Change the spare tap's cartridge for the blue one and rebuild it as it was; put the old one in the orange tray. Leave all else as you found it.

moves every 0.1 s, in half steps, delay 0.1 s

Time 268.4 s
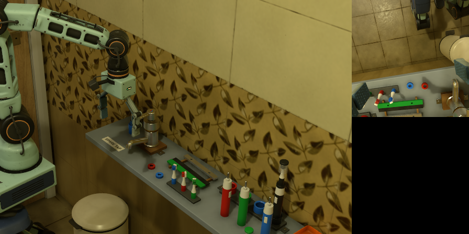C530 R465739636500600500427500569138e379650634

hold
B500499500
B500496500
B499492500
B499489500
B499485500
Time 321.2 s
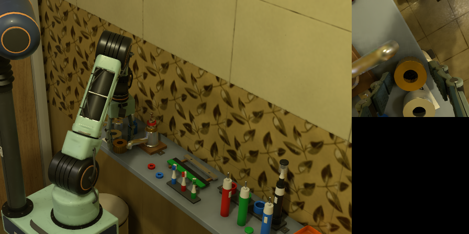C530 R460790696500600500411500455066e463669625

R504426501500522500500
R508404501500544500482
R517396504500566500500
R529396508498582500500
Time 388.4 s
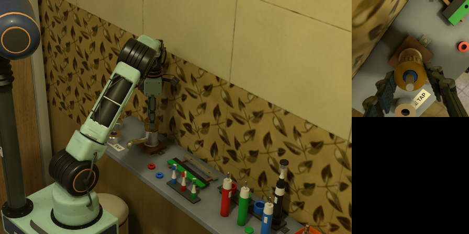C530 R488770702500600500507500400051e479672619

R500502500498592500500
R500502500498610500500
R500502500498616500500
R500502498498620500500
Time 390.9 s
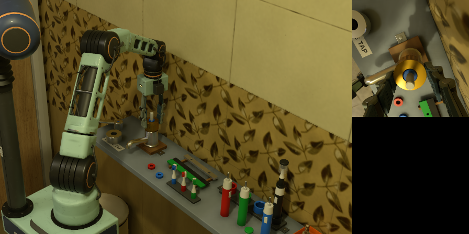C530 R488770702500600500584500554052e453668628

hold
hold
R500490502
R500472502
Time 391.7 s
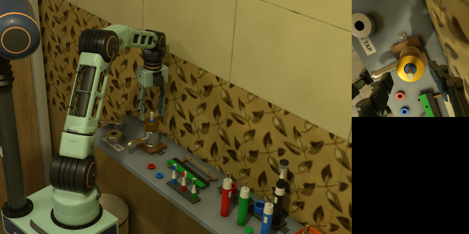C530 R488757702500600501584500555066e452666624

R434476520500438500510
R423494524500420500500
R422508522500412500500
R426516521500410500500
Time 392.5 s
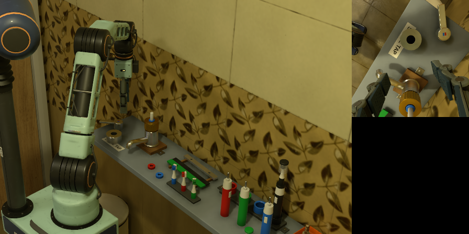C530 R460759710501600500482500598076e448667627

R465568509500412502500
R473578506502414502500
R482576505502430502500
R490560501500456500500
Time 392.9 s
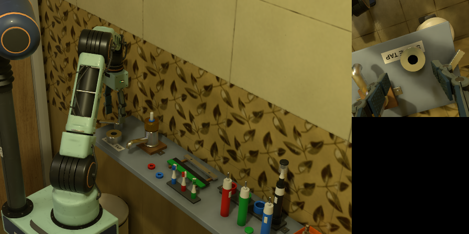C530 R453773712500600500431500573076e450670631

R498536500500478500500
R500516500
hold
R500500500
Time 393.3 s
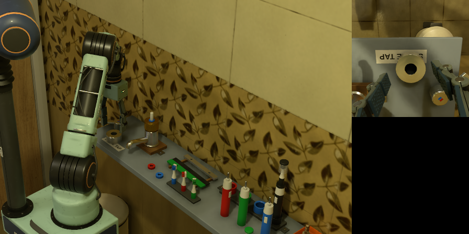C530 R452782712500600499417500555076e452673634

hold
R500506500
R500518500
R500532500
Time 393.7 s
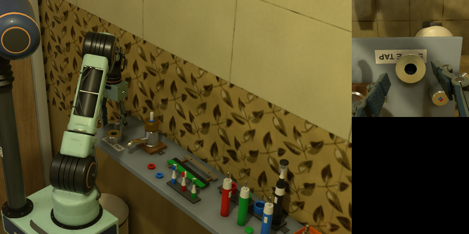C530 R452783712500600500417500556076e452673634

R500544502
R500542502502500500500
R500532500
R500518498
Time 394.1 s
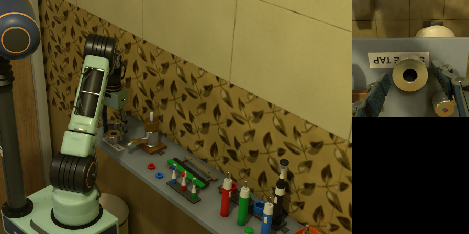C530 R452791713500600500417500556076e452676637

hold
hold
R500498500500500500469
R500500500
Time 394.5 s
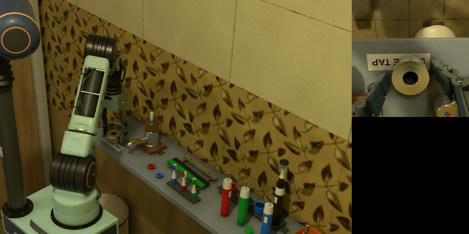C530 R452793713500600500417500556076e452676638

hold
hold
hold
hold
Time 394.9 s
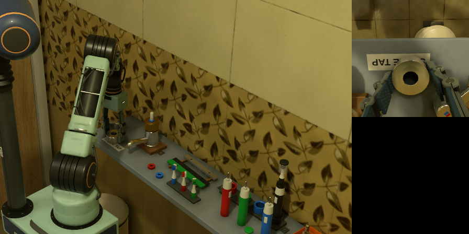C530 R452793713500600500417500556058e452676638

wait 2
R500480500
R502456500500502500500
R504428499500504500500
R508412499500508500500
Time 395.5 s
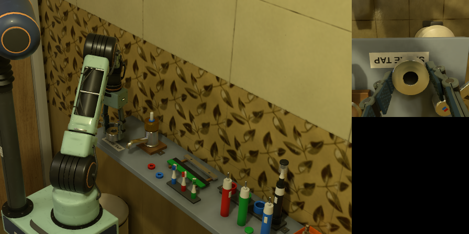C530 R452788713500600501417500556058e452675636

R516402496498510500500
R523402495498512500500
R537406491500514500500
R550414485500514500500
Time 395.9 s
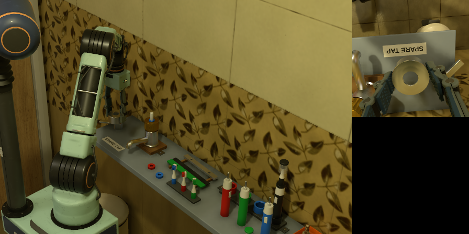C530 R456765712500600501422499563058e451667627

R568428480498514500500
R580446478498514500500
R591466474500514500500
R595484472500512500500
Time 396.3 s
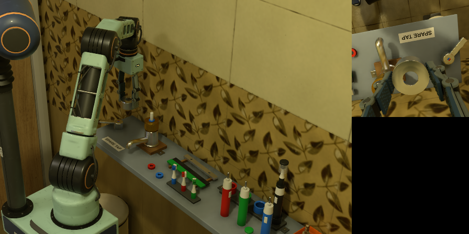C530 R469752708500600500429499570058e454665622

R583506476500508500500
R564526482500506498500
R537544489
R510552497
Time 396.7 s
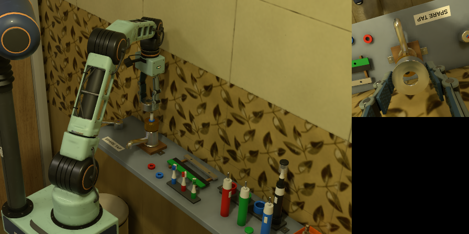C530 R487752702499600501434499575058e460665620

R500544500
R498528500
R500514500
hold
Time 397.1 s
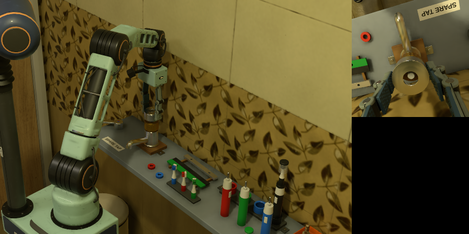C530 R488761702500600500434500575058e461666622

R500500500
hold
R500502500
R500512500
R498524498498502500500
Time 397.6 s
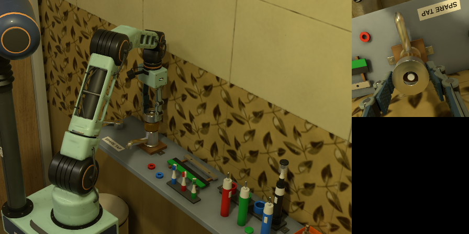C530 R488762702500600501434500575058e461666622

R498530498
R500532500
R500528500
R500524500
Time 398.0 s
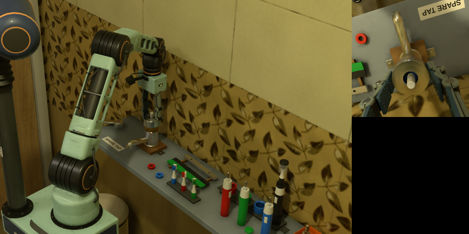C530 R488769702500600500435500576058e461668624

hold
R500504498
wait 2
R500504498500500500518
hold
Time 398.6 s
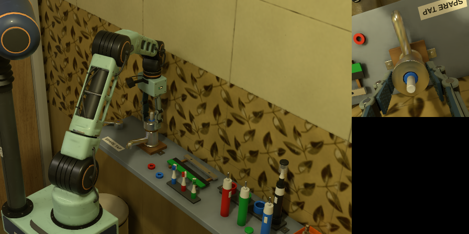C530 R488770702500600500435500576058e462668625

hold
hold
hold
hold
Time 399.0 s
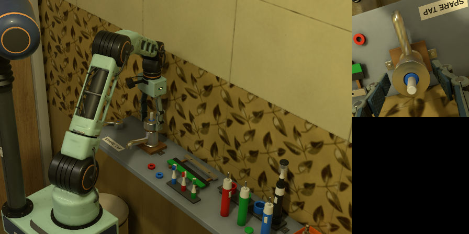C530 R488771702500600500435500576076e462668625

R500490502
R500472502
R500450500
R500428500
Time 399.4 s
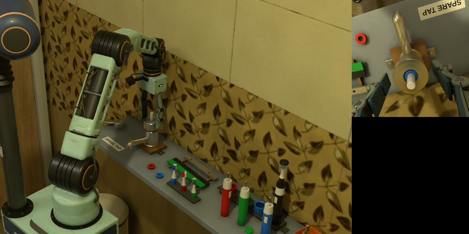C530 R488767702500600500435500576076e461668624

R493426509500502500500
R477444526500508500500
R456470543498518500478
R438488560498528500500
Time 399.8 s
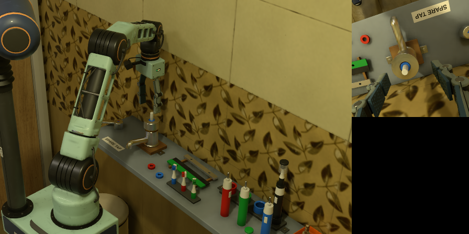C530 R484753705500600500438500578075e459666622

R431504569500534500500
R429512569500538500500
R431522569500542500500
R435532566500542500500
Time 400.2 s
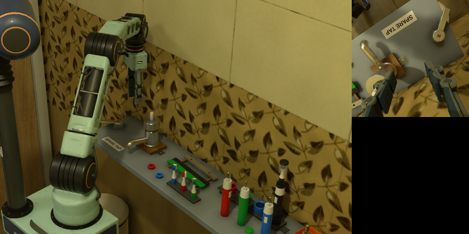C530 R469754720500600499461501592054e454673633

R440546559502542502500
R447560552502540500500
R457576541502536500500
R470586529502532500500
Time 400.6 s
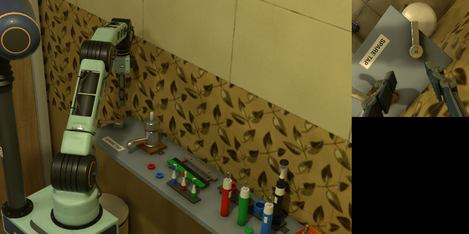C530 R457765732500600499491501600054e448683645

R484578514500524502500
R493560507500514502500
R498536502502508500500
R500514500
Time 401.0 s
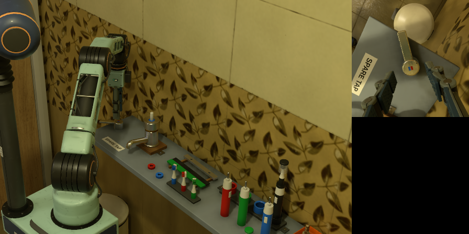C530 R453781736500600499507501600054e446691650

hold
hold
hold
R502514500
R502530500
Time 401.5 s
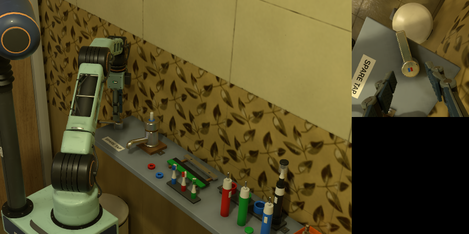C530 R453782736500600500507500600054e446691651

R502544498
R502548498
R502540500
R500528500
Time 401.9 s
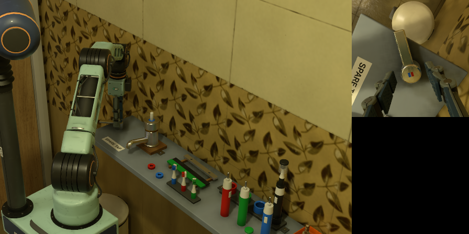C530 R454790735500600500507500600054e446693652

R500512500
R500502500
hold
R500500500500500500468
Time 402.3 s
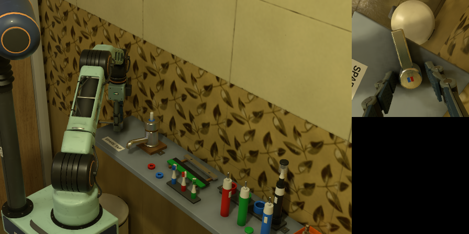C530 R454793735500600500507500600054e446694653

hold
hold
hold
hold
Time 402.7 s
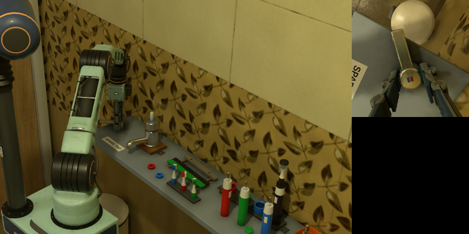C530 R454793735500600500507500600035e446694653

hold
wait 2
R500480500
R500456500500498500500
R504426497500488500500
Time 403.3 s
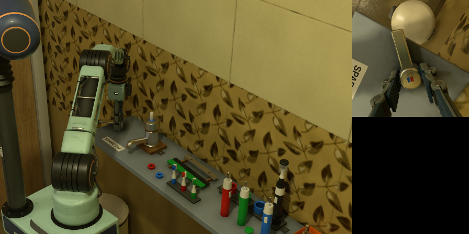C530 R454792735500600500507500600035e446694652

R507408495500480500500
R514398488500472500500
R523400478498466500500
R535408466498464500500
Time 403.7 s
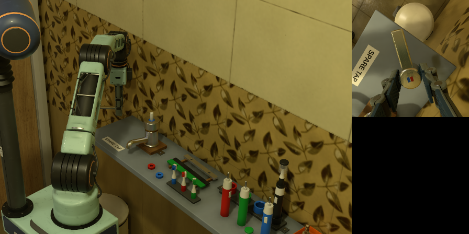C530 R456773734500600501493499600035e447687648

R544414457500462500500
R555432445500460500500e535452448
R562448438500460500500e537454446
R571466433498462500500
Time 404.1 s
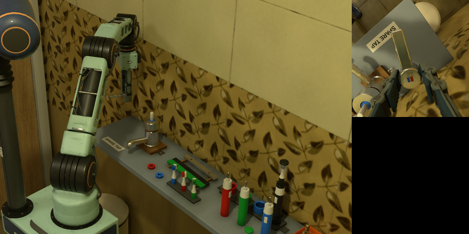C530 R465755725500600501465500594035e452676638

R572478429498464500500
R572492429498466500500
R569504431500472500500
R548518453500482500500
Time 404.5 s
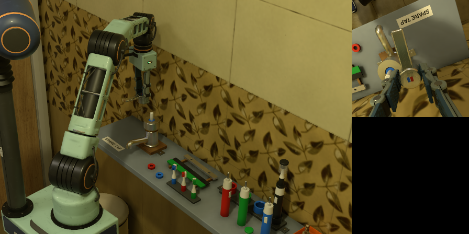C530 R483750708500600500439500579035e460666622

R526526474500490500500
R511520490
hold
hold
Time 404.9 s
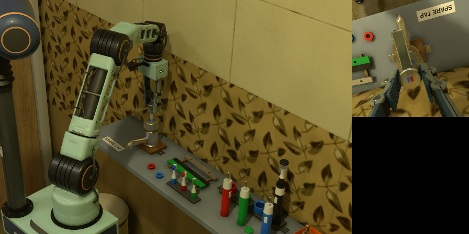C530 R488755702499600500433499575035e461666621

hold
R500510500
R500522500498500500500
R500528500
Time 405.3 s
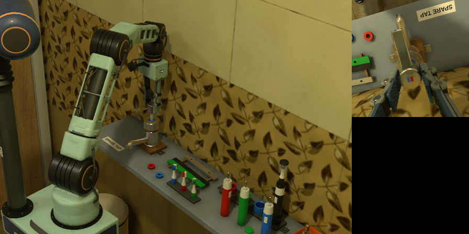C530 R488756702500600500434500575035e461666621

R500528500
R500526500
R500520500
R500510500
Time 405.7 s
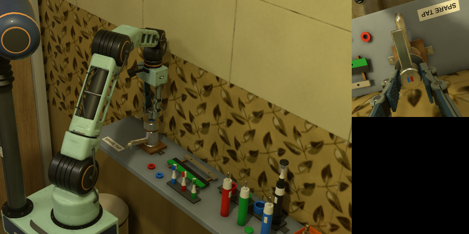C530 R488761702500600500434500575035e462667623

hold
hold
R500504500500500500519
hold
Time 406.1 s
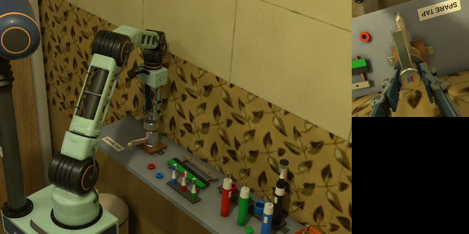C530 R488762702500600500434500575035e462667623

hold
hold
hold
hold
R500488500
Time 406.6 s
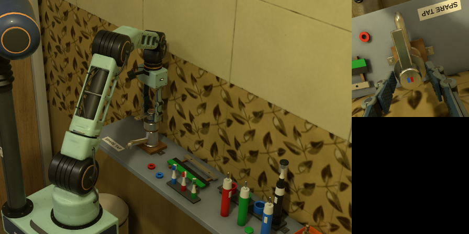C530 R488763702500600500434500575054e462667623

R500468500
R497438496
R493412493
R477406481500500500520
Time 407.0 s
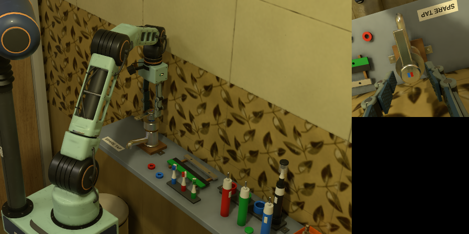C530 R488756702500600500434500575054e461666621

R456416464
R440436448
R428456436
R432478439
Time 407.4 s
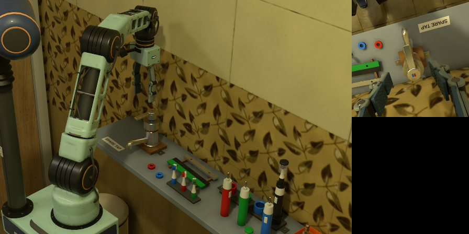C530 R479738695500600500434500575074e454659611

R447492453
R467498470498500500500
R486500488
hold
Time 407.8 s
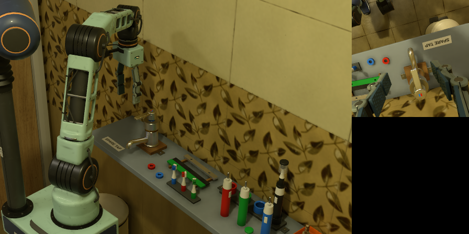C530 R468734684500600501434500575074e448654599

R500500502
hold
hold
hold
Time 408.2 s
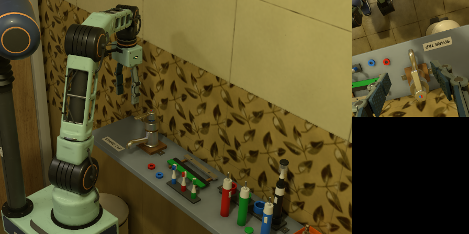C530 R467734684500600500434500575074e447654599

hold
hold
hold
hold
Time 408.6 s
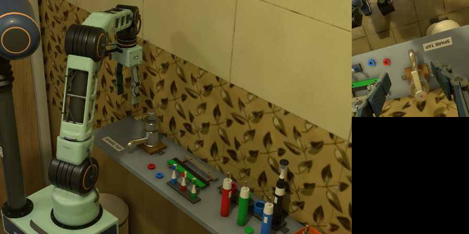C530 R467734684500600500434500575074e448654599

hold
hold
hold
hold
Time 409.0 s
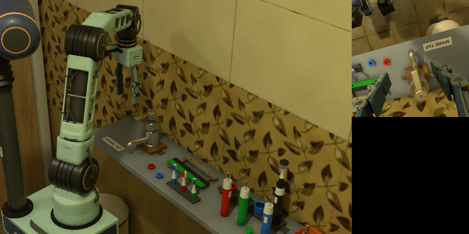C530 R467734684500600500434500575074e448654599

done
